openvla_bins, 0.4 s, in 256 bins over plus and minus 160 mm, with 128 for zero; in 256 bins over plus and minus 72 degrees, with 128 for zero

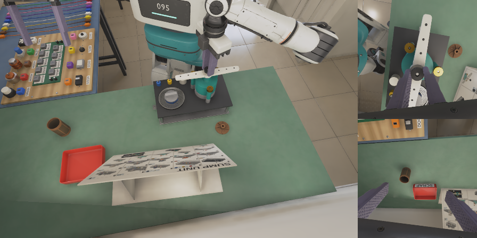R -450 -265 649, 0 82 57, 100 4 -5, 128. L 110 -187 711, 3 45 89, 47 78 -41, 27. Base. Camera 1572, -3 -44 -90

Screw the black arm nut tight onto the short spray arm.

128 128 128 128 128 128 255 128 128 128 129 142 156 29 128 128 128
